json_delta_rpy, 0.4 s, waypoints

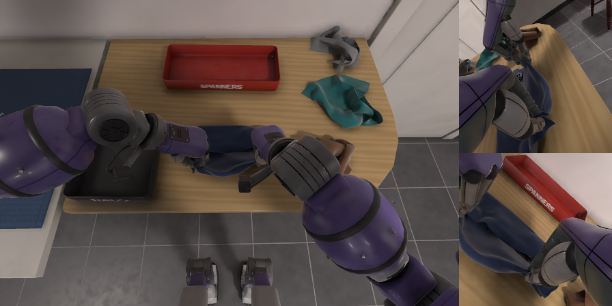R 339 -70 71, -3 0 -100, 98 18 -3, 0, tips 15 40 125, 17 53 126, 6 45 62, -10 43 56. L 330 81 70, -1 2 -100, -17 99 2, 0, tips 16 -41 123, 16 -55 124, 7 -45 63, -10 -43 56. Base. Head 0 66. Camera 138 0 558, 41 0 -91, 0 -100 0

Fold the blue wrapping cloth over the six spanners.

{"right": {"position": {"x": 34.4, "y": -1.6, "z": 11.2}, "rotation": {"roll": 0.0, "pitch": 0.1, "yaw": 0.6}, "thumb": {"thumb_x": 1.8, "thumb_y": 21.3, "thumb_z": -8.1}, "index": {"index_x": 3.4, "index_y": -20.8, "index_z": -8.8}, "middle": {"middle_x": 0.0, "middle_y": -0.3, "middle_z": 0.6}, "ring": {"ring_x": -0.2, "ring_y": -0.7, "ring_z": 0.1}}, "left": {"position": {"x": 43.1, "y": -3.8, "z": 21.3}, "rotation": {"roll": -0.1, "pitch": 3.4, "yaw": -3.4}, "thumb": {"thumb_x": 0.9, "thumb_y": -11.7, "thumb_z": -4.3}, "index": {"index_x": 2.0, "index_y": 12.0, "index_z": -4.5}, "middle": {"middle_x": 0.0, "middle_y": 0.2, "middle_z": 0.2}, "ring": {"ring_x": 0.0, "ring_y": 0.3, "ring_z": 0.1}}, "base": {"forward": 0.2, "left": 0.2, "turn_left": 0.0}, "head": {"pan": 0.0, "tilt": -0.1}}
